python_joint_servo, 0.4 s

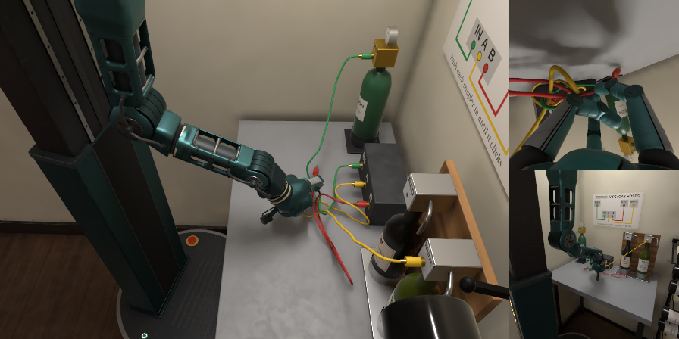R joints -9 -13 82 3 -37 -88, 374 147 814, 34 73 -60, -41 69 60, 15, tips 0 29 104, 8 5 147, -8 4 146. Torso joints 829. Base. Camera 458 -484 1636, -23 61 -76, 95 33 -3
arm.servo_j([-0.149, -0.225, 1.426, 0.060, -0.639, -1.540])
arm.gripper.move(0.015)
arm.move_thumb(0.000, 0.029, 0.104)
arm.move_index(0.008, 0.005, 0.147)
arm.move_middle(-0.008, 0.004, 0.146)
torso.move(0.829)
base.move(0.000, 0.000, 0.000)

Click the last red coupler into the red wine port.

arm.servo_j([-0.134, -0.230, 1.456, 0.076, -0.674, -1.573])
arm.gripper.move(0.012)
arm.move_thumb(0.000, 0.028, 0.104)
arm.move_index(-0.005, -0.003, 0.138)
arm.move_middle(0.005, -0.003, 0.137)
